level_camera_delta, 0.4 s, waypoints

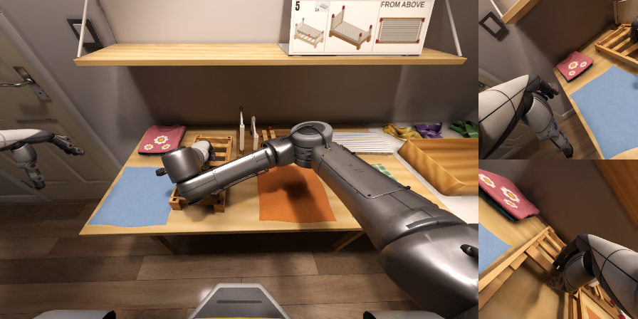R -125 454 435, 18 94 28, -3 -28 96, 17, tips 16 34 134, 25 68 135, 6 67 136, -11 62 131. L -492 328 297, 0 100 0, 0 0 -100, 104, tips 9 10 133, 25 -112 135, 6 -113 135, -11 -113 131. Base. Head 0 45. Camera 1288, 0 71 70, 100 0 0

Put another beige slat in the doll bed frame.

R500502498498501501485t499517495i499490497m500492496r500499499 L500500500500500500500 B500500500
